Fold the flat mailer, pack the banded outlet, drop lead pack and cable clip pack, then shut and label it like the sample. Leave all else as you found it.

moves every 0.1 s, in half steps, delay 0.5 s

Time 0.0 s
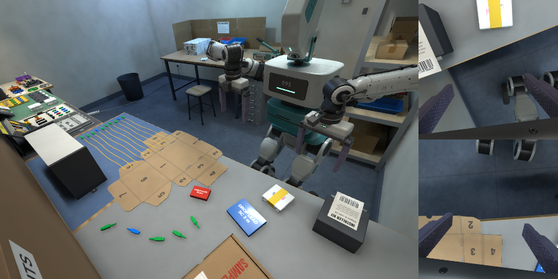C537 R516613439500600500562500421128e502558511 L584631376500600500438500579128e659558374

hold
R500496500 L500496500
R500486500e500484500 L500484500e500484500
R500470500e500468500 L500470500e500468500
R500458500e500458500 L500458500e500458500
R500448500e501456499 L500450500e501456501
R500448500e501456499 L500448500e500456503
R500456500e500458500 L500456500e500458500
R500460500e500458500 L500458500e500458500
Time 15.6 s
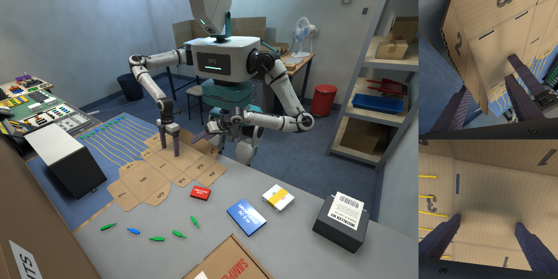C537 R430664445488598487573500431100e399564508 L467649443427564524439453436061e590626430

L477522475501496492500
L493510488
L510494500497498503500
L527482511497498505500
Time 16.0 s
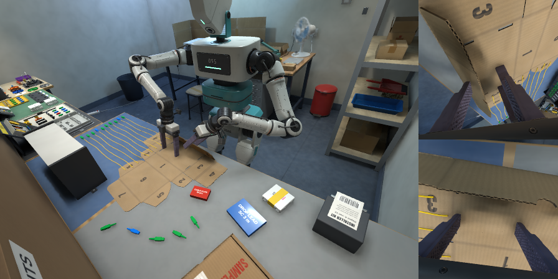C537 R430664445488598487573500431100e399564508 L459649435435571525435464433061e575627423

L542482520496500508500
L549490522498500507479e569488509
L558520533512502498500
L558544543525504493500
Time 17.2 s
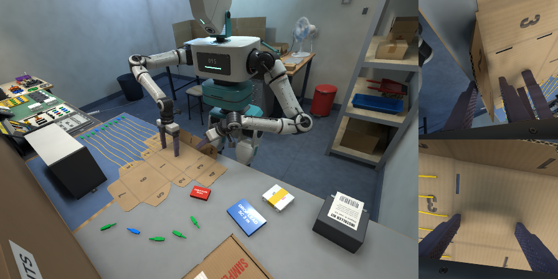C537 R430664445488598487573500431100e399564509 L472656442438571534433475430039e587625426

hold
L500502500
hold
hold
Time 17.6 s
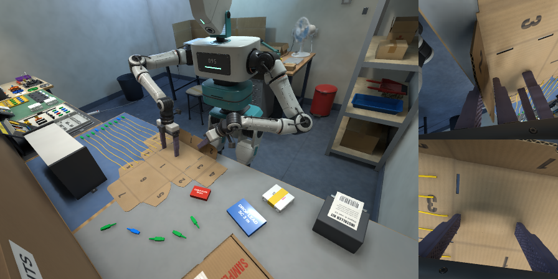C537 R430664445488598487573500431100e399564508 L472656442438571534433475430008e587625426

R500508503
R498494504500502497500
R490478510507516487500
R483464517511534473500
R474456521517550461500
R469450525522558451484
R465448526523562448500
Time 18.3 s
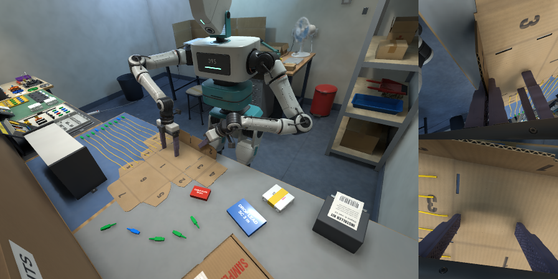C537 R430664445488599488573500431100e399564509 L472656442438571534433475430003e587625426

R463452527523564448500
R462452526523564448500
R462454526523562448500
R462454526524562450500
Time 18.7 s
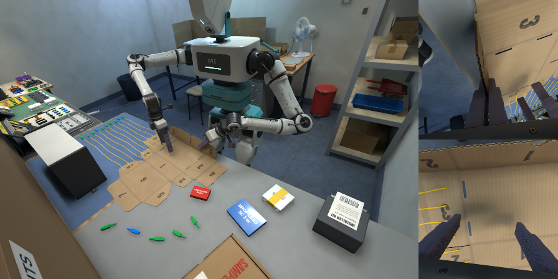C537 R425655449509600498549494413100e395564516 L472656442438571534433475430002e587625426

R460454524524562450500e492516538
R459454525523564448500e490516542
R456456522523564448500
R452462513524562450500 L502494499505500503500
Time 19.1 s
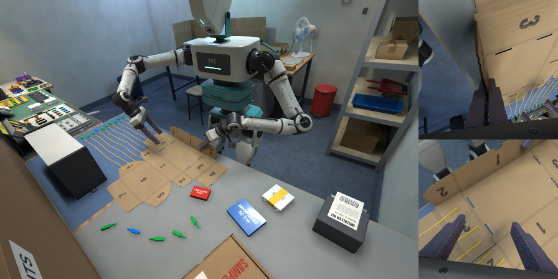C537 R417644455547588500501500400084e391568526 L472656442438571534433475430002e587625426

R446470500524562450500 L503486497509500508500
R443488484523564448500 L505478493513500516500
R443504471521564450500 L507472492515498521500
R449516462521562450500 L509472492516498523500
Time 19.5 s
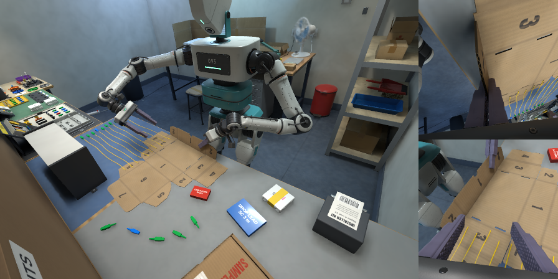C537 R408634460574565484459525412084e389572535 L472656442438571534433475430002e587625426

R458520457522562451500 L509474492514498520500
R480526459520554458500 L507480492511498514500
R505528462516542466500e503510539 L505488496508500509500
R543532445513518482500e501506492
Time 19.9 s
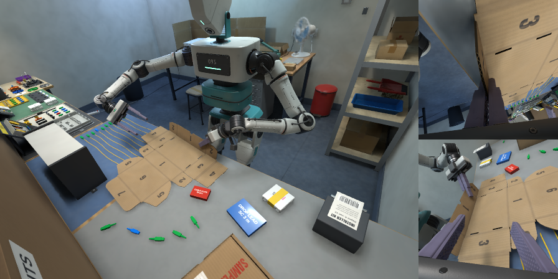C537 R396629459580540455440559445084e388578543 L473652441433563539435475428002e590624427

R572536424510494497460 L500498500
R590538414511480504460
R588538421512478506460
R564526446508486504460
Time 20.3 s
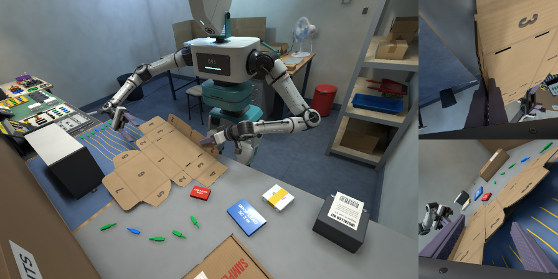C537 R389634450566523429450584481084e389586548 L475647440425550544439474425002e597623430

R536514471499494506460
R517502492481492521500
R510492500462484539500
R513482503458478547500 L498500501500500503500
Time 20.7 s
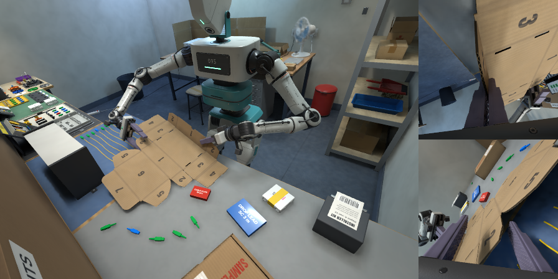C537 R404642434570527434454588486063e391588539 L475647439425549544439473425002e597622431

R517474505460472553497e489470514 L498500501497500505500
R524468511459466564500e484452518 L498498501495498507500
R529472517458462575493 L500496503491498508500
R534478526457464586493 L500498503489496509500
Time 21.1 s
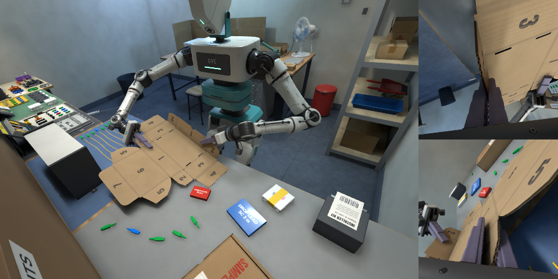C537 R412644429572530438446581476014e393590531 L475647439425549544439474425002e597622431

R531486529453470592500 L502500506490498510500
R531496532452474593500 L502500506489500512500
R529508533452478587494 L501498504489498512500
R525512528454484573500e501466556 L498498504492498509500
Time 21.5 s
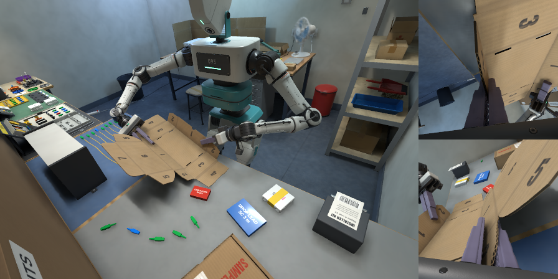C537 R416637430571540442429541442009e390585535 L475648440423548542441471425002e599623432

R522514521460488558500e502472537 L495498504495498507500
R517514512475494536500e501480514
R511512504496500511500
R498510491528512480500 L488494502497496500500
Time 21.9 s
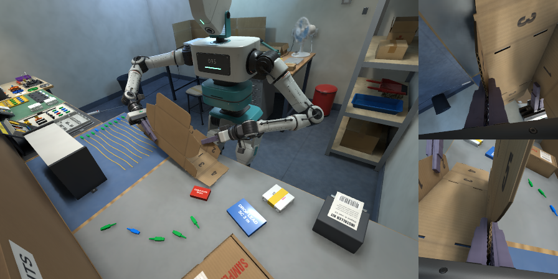C537 R422635437549560437440470426003e388574549 L476648440419546536445461426002e603622436

R488508482556522455510 L487494500500498497500
R479520481557522446500 L479500496507504484500
R476536486543520448500 L474510493510508468500
R472554491529516451500 L472518494509508460500
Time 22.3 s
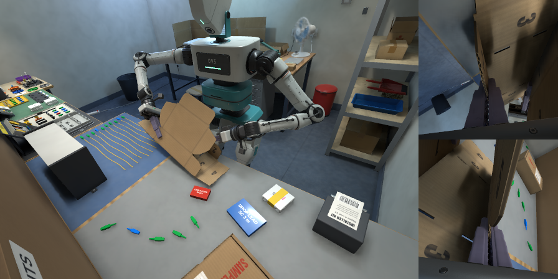C537 R425635440534555424463433435003e389570560 L477648440418544536446458427003e605622438

R477562493518510455500 L472522494503506459500
R475556494507508464500 L477524490504504463500
R479550496499506473500 L482522494505504468500
R487538497496504483500 L486516496503502475500
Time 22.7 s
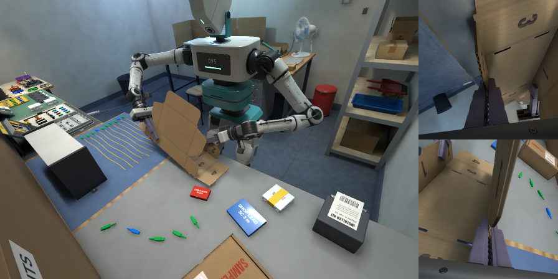C537 R421637437547563438441470425003e388570552 L475649440422549539442467426003e602622435

R493528498495502491487 L492512496502500483500
R497514500 L496506498501500492500
R500506500500500497500
R502500499
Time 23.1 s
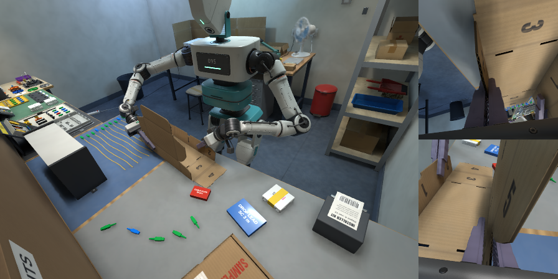C537 R416649436561553441432497427013e389583545 L470654438441568544432488428002e584624424

R502500499500500500500
hold
hold
hold
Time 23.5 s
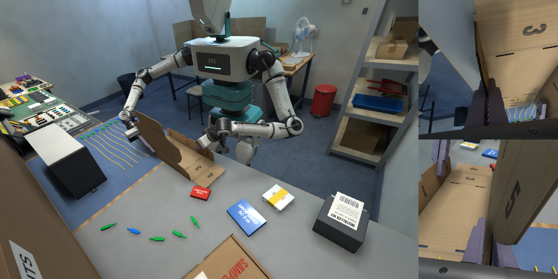C537 R414654436564547439431500428013e391590543 L468656438449573546431497428002e575624420

hold
L500502500498500501521
hold
hold
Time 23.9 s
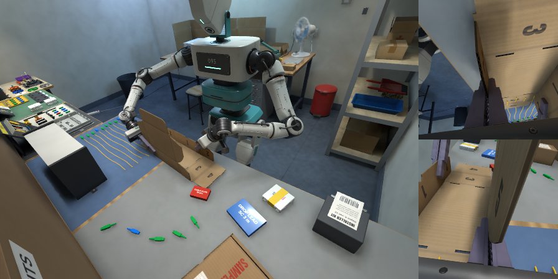C537 R414654436564547439431500428003e391590542 L468656438449573545431497428002e574624420

hold
hold
hold
L512488496498500501500
L533464486495500507500
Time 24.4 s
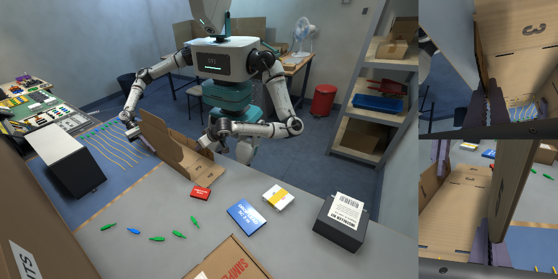C537 R415654436564547439431500428003e391590542 L468656438449573545431496428017e575624420

L557440485493500508540
L573424492497500503540
L586438505500500500540
L600472522500500500530
L599516528
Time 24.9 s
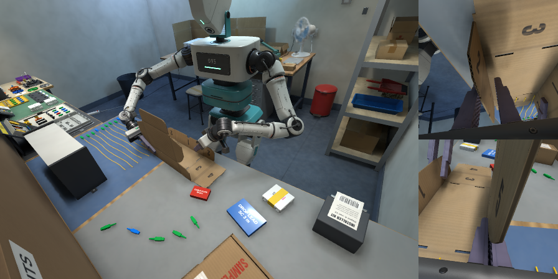C537 R415654436564547439431500428003e391590542 L469655438449573545431496428024e576623420

L583558517
L547582495
L505588468
L469570448
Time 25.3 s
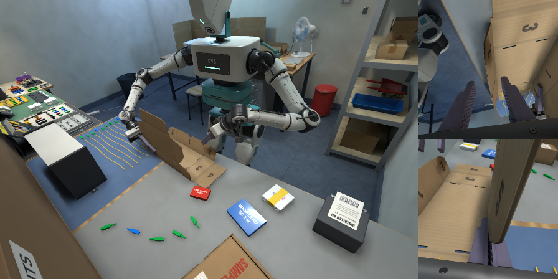C537 R415654436564547439431500428003e391590542 L484641436446573542432491428057e592614418

L444538437
L431510443
L424492463497500500500
L428484491494500505500
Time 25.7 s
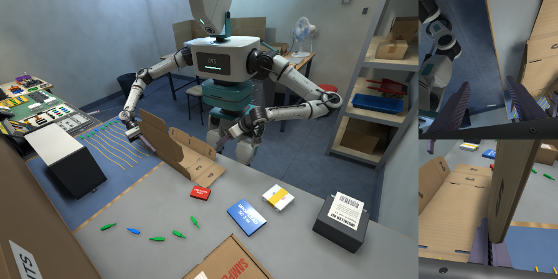C537 R415654436564547439431500428003e391590542 L501651439446573542432491427066e611603426

L440482518487500513500
L455482539483498517500
L469482551483498517500
L472486548489500512500
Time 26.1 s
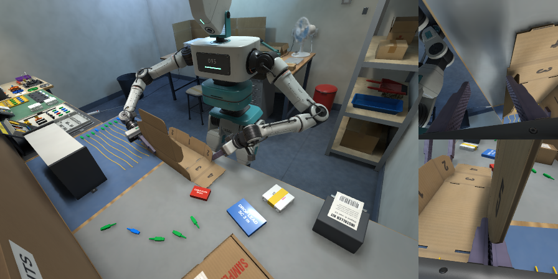C537 R414654436564547439431500428003e391590542 L491660427446572543431491428066e598615424

L464496535498500501500
L467502519503500497460
L483502508503500497460
L500502503502500499460
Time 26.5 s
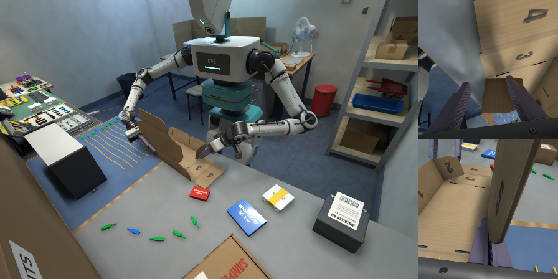C537 R415654436564547439431500427003e391591542 L478657429441572537432481429066e589620423

L500500500
L500500500500500500460
L500500500500500500470
hold
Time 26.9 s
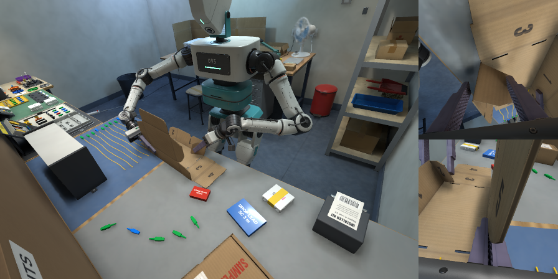C537 R415654436564547440431500427003e391590542 L470655437438571534433475430066e585624424

hold
hold
hold
hold
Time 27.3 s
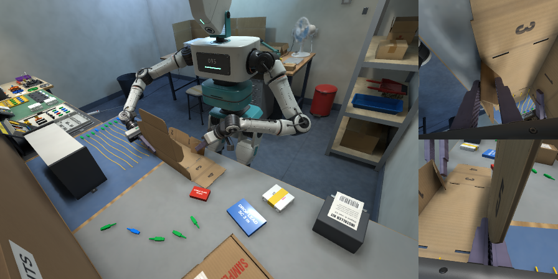C537 R415654436564547439431500427003e391590542 L470656437438571534433476429026e584624424

hold
L500500500500502500540
L500500500500502500540
L498500501500502500540
L500500500500502500540
L500500500500502500519
hold
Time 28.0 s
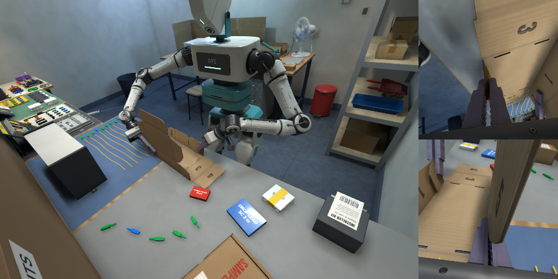C537 R414654436564547439431500428003e391590542 L470656437438571534434476429007e585624425

hold
hold
L503498487
L509496467
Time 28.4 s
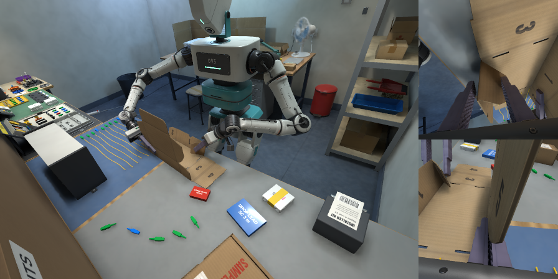C537 R415654436564547439431500427003e391590542 L470656437438571534433476430047e584624425

L525498454
L545500454
L543500448502500499460
L515500436507500497460
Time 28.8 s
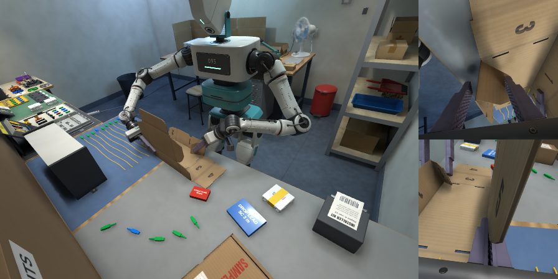C537 R415654436564547439431500427003e391590542 L470656437438571535433476430060e584624424

L490498418514500492460
L481498400517500489460
L476498394518500491472
L468500397518500491500
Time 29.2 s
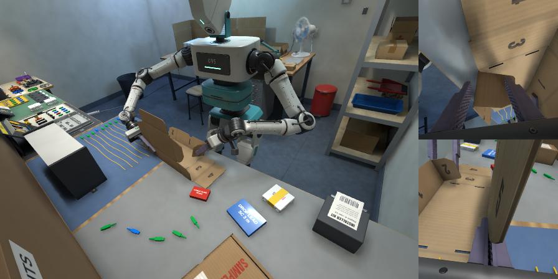C537 R415654436564547439431500427003e391590542 L476655429438571535433476430060e589620423

L459504405515500490500
L448506416509500492500
L442510431503498495500
L441514475500498497500
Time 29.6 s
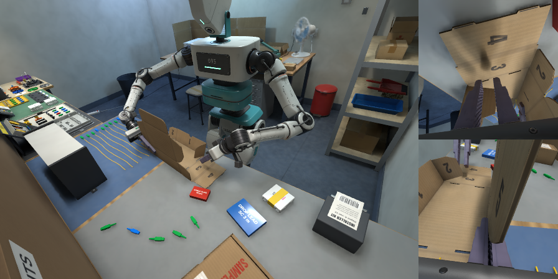C537 R415654436564547439431500428003e391590542 L476655411442570541432486428020e581618417

L447516520
L473514550501498502500
L498514574507500505500
L517508569508498509500
